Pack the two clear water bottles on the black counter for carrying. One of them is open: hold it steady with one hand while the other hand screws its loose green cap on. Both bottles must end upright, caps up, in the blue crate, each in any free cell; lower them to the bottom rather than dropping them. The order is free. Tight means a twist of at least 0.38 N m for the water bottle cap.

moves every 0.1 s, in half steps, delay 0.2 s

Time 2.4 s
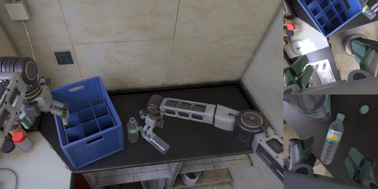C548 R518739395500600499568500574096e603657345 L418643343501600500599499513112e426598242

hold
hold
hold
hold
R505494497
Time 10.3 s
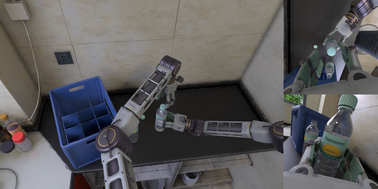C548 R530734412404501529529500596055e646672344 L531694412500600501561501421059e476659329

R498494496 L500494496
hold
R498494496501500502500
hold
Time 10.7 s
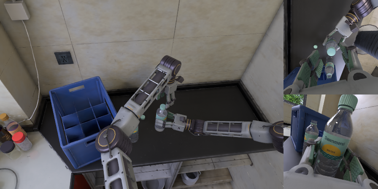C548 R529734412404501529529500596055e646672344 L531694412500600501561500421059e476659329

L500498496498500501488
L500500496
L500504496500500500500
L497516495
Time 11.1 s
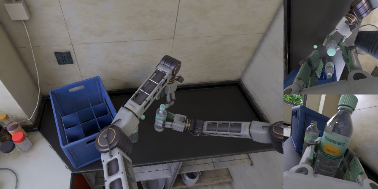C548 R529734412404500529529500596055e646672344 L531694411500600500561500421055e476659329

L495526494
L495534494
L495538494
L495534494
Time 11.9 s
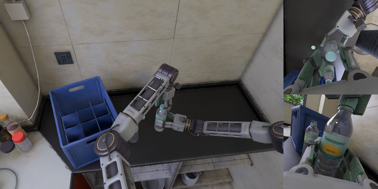C548 R529734412404500529529500596055e646672344 L530706411500600500561500421047e474665327

L498496496500500500460
L498496496500500500460
L500496496500500500460
L501496497500500500460
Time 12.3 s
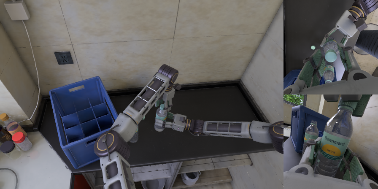C548 R529734412404500529529500596055e646672344 L530706410500600500561500421045e474665327

hold
hold
hold
hold
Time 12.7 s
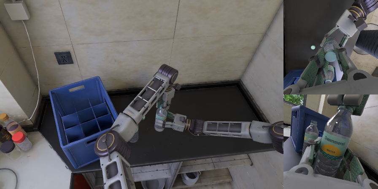C548 R529734412404500529529500596055e646672344 L530706410500600500561500421027e474665327

R500496496502500499532
hold
hold
hold
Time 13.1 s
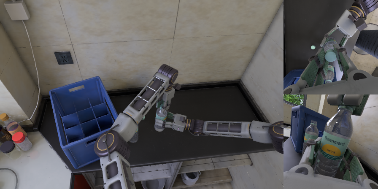C548 R529733412404500529529500596059e646672344 L530706410500600500561500421027e474665327

L500492496
R501498497
hold
hold
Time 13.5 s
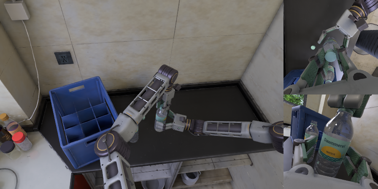C548 R529734412404500529529500596087e646672344 L530707410500600500561500421027e474665327

R508496494
R516496492
R532496488
R546498484 L501490497
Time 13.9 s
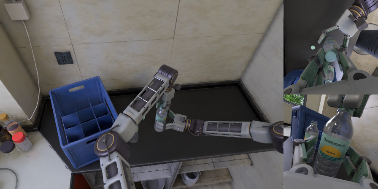C548 R530734412404500529529500596087e648672344 L530707410500600500561500421027e474665327

R555498481 L500482496502502499500
R554496479500498500512 L498468496502506499500
R537498481 L494446496500514500500
R518500482500496500500 L491422496500520500500
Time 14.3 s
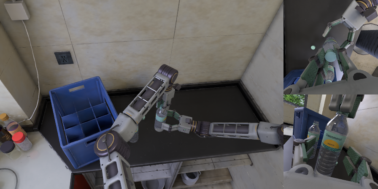C548 R540734409404500529529500596087e657669341 L530705410500600500560500420027e473664327

R497500486500494500500e495512498 L487402496500524500500
R483498488501494502500 L484394495500526500500e502442508
R476502488500496500500 L487390496500528500500e499418507
R472500489500496500500 L488390495500528500500
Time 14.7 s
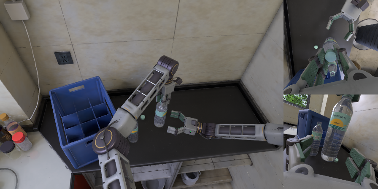C548 R544734406404500527527500596099e659670341 L528691410500600500549500413027e473658328

R472500489500494500500 L488388495500528500500e504404498
R472500489500494500500 L487392493500528500500e504396494
R473498491500494500500 L477392494503528501500e508410494
R471502488500494500500 L471406492502530499500e506428490
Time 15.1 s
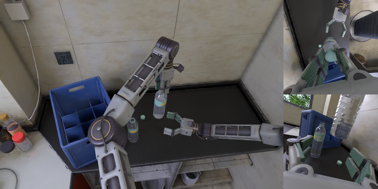C548 R537735404403500522522500597099e654671342 L525665410500600499526499403027e472634328

R472500489500496500500 L458422492500530500500e499446485
R472500489500494500500 L444438490500528500500e490458485
R472502489502494499500 L427460488500530500500e474472480
R472500489502494499500 L413472488502530499500e462484479
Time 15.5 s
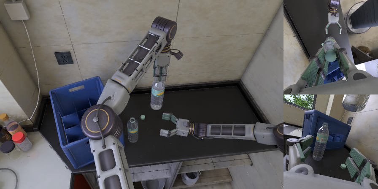C548 R531736402402500518518500598099e648672343 L517647409500600500504500400027e469622325

R474502489500496500500 L402486484501530502500e457494477
R474500489500496500500 L398490484501532502500e455492473
R474500489500494500500 L396494485500532500500e460494473
R472500489500494500500 L396492485500532500500e462500474
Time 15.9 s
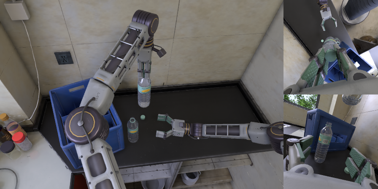C548 R525737400401500514514500599099e643673344 L497643407500600500480500402027e457619318

R474502489500494500500 L398494484500530500500e468508480
R477498489500496500500 L401494485500530500500e473506482
R479500490500496500500 L398496484501532502500e476504483
R483500493500496500500 L398492484501532502500e480502483
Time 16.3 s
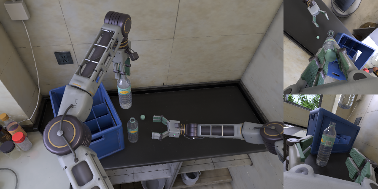C548 R519738399400500509509500600099e637674344 L474643404501600500457500409027e447620311

R489498492 L401492485500530500500e487502488
R497498495 L403494486500530500500e493502490
R500498496 L410500485501530502500e493504495
R501496497500498500500 L417508486501528502500e495506494
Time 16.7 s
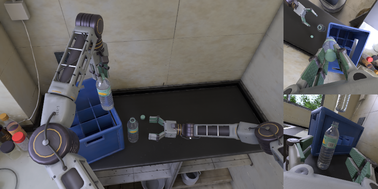C548 R515739398400500507507500600099e633675344 L450643402501600500437501422027e442620306

L434524489501522502500
L448540490501516502500
L471558492500510500500
L486570494500506500500
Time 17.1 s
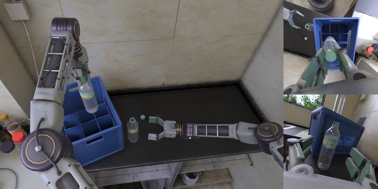C548 R514739398400500506506500600099e633675345 L432648400500600500424500436027e437624303

L496572497
L503562496e494526501
L504542496e498516501
L504520496e504508507
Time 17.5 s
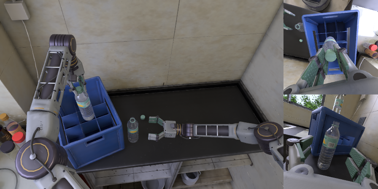C548 R514739398400500506506500600099e633675345 L429665400500600500421500439027e433631300

L504506496
hold
hold
hold
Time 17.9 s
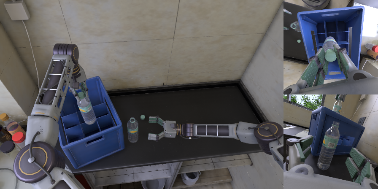C548 R514739398400500506506500600099e633675345 L429671399500600500421500439027e432632299

hold
hold
R506496495 L507490496
hold
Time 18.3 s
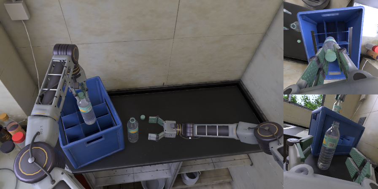C548 R514739398400500506506500600099e633675345 L429671399500600500421500439027e432632299

L506490495
hold
L503492496
R501496497
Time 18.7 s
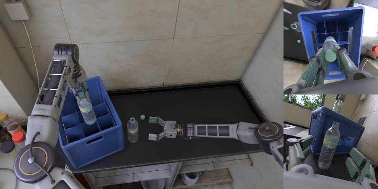C548 R515739397400500506506500600099e633675345 L429670399500600500421500439027e432632299

R495498498 L503494496
R487498500 L500498496
R473500500 L496504493
R458504501 L495508489
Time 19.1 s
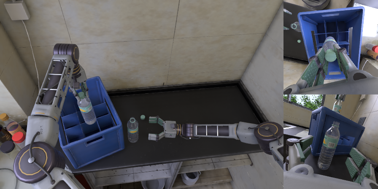C548 R514739398400500506506500600099e631675344 L429671399500600500421500439027e432632299

R444506499 L492518488
R440504501500502500484 L493530490
R443504502 L496550493
R447500502 L500568496
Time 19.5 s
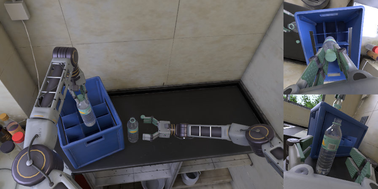C548 R503741398400500506506500600099e619679342 L427676398500600500421500439027e430635297

R453498501 L503584496e500530504
R463496498 L504588496e501530506
R474494497 L504582496e504528507
R487496497 L503572496e505526511
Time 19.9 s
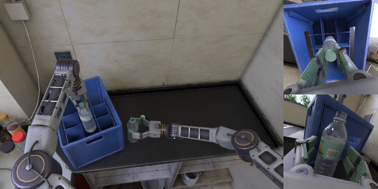C548 R491742400400500506506500600083e606682338 L426693398500600500421500439027e428641295

R496496497 L503554496
L504540498
L504528498
L503520496
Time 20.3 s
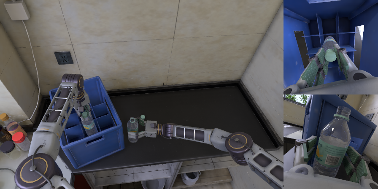C548 R487742400400500506506500600083e604683337 L426710397501600500421500439027e428646295

R504494496 L503510496
L503502496
R504494496500500500468 L503504496500500500519
hold
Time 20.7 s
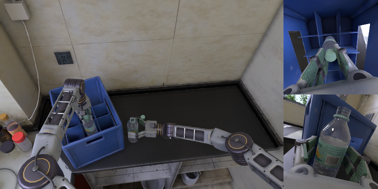C548 R487742400400500507507500600083e604683337 L426715397501600500421500439027e429648296

hold
hold
L503498496
hold
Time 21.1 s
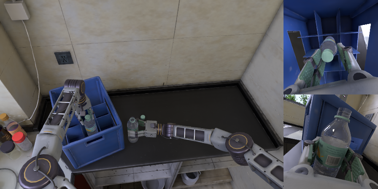C548 R487742400400500507507500600058e604683337 L426716397501600500421500439046e429648296

hold
hold
hold
hold
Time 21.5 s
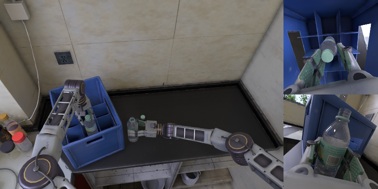C548 R488742400400500507507500600055e604683337 L426716397501600500421500439046e429648296

hold
hold
hold
R503494496 L502486499
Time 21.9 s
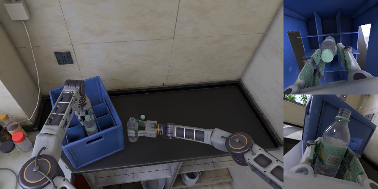C548 R488742400400500507507500600055e604683337 L426716397501600500421500439046e429648296

R503492496 L501474497
R504486496 L503454496
R504478496 L503436496
R509472495 L506422499500498500500
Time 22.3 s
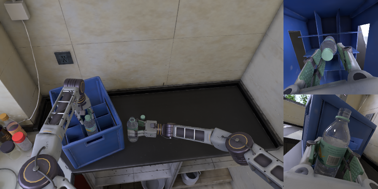C548 R487742400400500507507500600055e605683338 L426713397501600500421500439046e428647295

R518474495501502502500 L511422499500496500510e512474514
R533476494501506502500 L516434501500494500500e514476518
R546480494500508500500 L521450505501490497500e515480521
R563488493500510500500 L529470508501486497500e516492523
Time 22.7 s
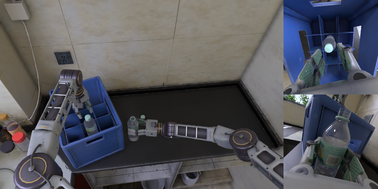C548 R490738400400500508508500600055e612679341 L427697398501600500422501437049e429641296

R576490491501512502500 L535480511501482497500
R582490490501514502500 L545486518502478495500
R587492490501514502500 L553490520502472495500
R587494490501514502500 L564492524502466495500
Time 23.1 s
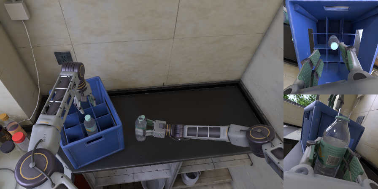C548 R504736398402501517517500598055e634679343 L433691401503600501430503428056e431640299

R587494490500514500500 L575492529503460492500
R587494490501514502500 L584494534503456492500
R585494491499514503500e578532456 L593496538504452491500e538500539
R577498492499514503500e570546444 L597496541504448489500e539498541
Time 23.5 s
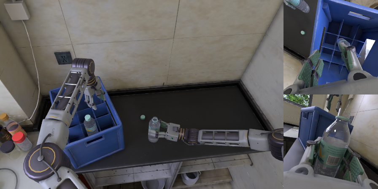C548 R523736396404501529529500596055e655681338 L448691407508600504453507412056e436641304

R566500493501512502500e554542448 L597494541504448489500e543502541
R550504493501510502500e534532460 L599496540504448489500e545504540
R536510495e518524473 L596498539504448489500e547504539
R519512497501504502500 L591502539505446488500e545504536
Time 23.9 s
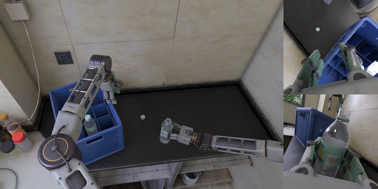C548 R538737395407500537537500593055e667688328 L466690416512599509486511402056e441640310

R508516498 L586510537506446490500
R500510496 L574524532504448491500
R499500498e488504499 L563536527504448489500
R499500498e490504498 L548556520504446489500
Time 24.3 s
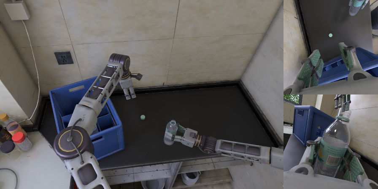C548 R543741395409500540540500591055e670693323 L489693426514597519532514406056e452642318

L536570513505448488500
L526590507505448488500
L516598505504446489500
R501494497 L515602504504446489500
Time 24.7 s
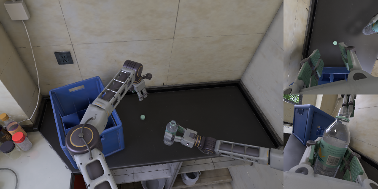C548 R543742395408500540540500592055e669694323 L499704431513596526564512424056e455646320

L515602504504448491500e529546512
L515602504504448491500e533542512
L515600504504446491500e540544513
L513590503504452491500e542546512
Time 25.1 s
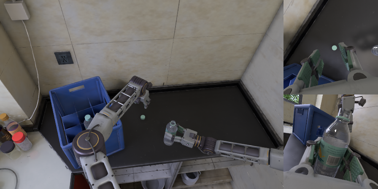C548 R543742395408500540540500592055e669694322 L503730433508594533591507460056e459657322

L510574502503460492500e540538509
L504552500502472495500
L503530496503484496500
L501508497
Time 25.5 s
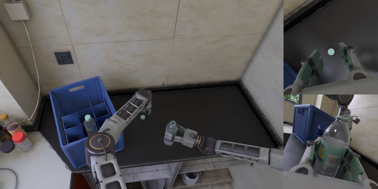C548 R543742395408500540540500592055e669694322 L506749434502593537600501492056e466665324

L500500496500498500500
hold
hold
hold
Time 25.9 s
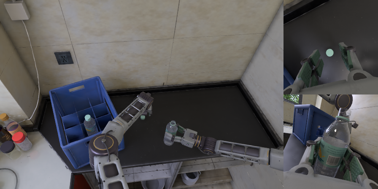C548 R543742395408500540540500592055e669694322 L506751434501593538600500498056e467666324

L498496496
R498494496 L496496496
R496494497 L496496496
hold
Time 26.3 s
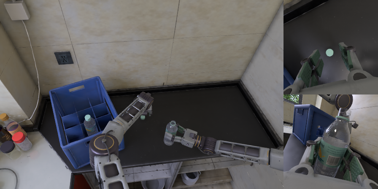C548 R543742395408500540540500592055e669694322 L506751434501593538600500498056e467666324

hold
hold
L499500498
L497506499
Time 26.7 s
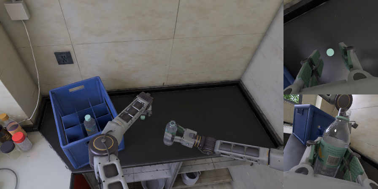C548 R542742395408500540540500592055e669694323 L505752434501593538600500498056e466666324

L497516499
L496524500
L495530503501498502500
L496532504501498502490
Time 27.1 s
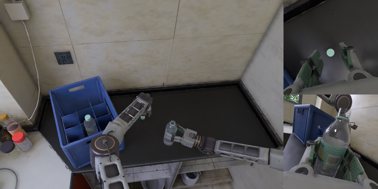C548 R542742395408500540540500592055e669694323 L505755435501593537600500497056e468668324

L497532504
L496526504502498499500
L497522504
L499516503
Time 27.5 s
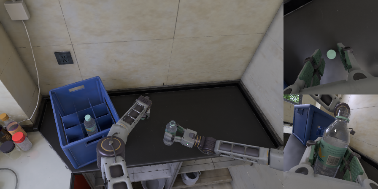C548 R542742395409500540540500591055e669694323 L504762436500593537600500498046e473672325

L501508502
L502504499
hold
L497496495
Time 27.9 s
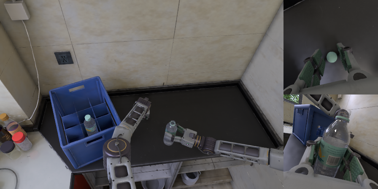C548 R542742395408500540540500592055e669694323 L504767438500593538600500499046e479675325

hold
L500496496500500500478
hold
hold
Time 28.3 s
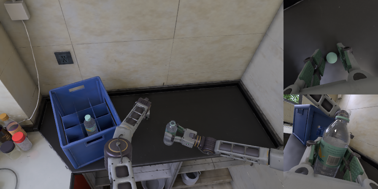C548 R542742395408500540540500592055e669694323 L504767438500593538600500499046e479675325

L502496495
hold
hold
L500496496500500500494
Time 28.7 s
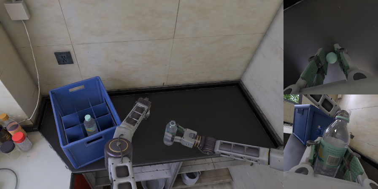C548 R542742395408500540540500592055e669694323 L504767438500593538600500499029e479675325

hold
hold
hold
hold
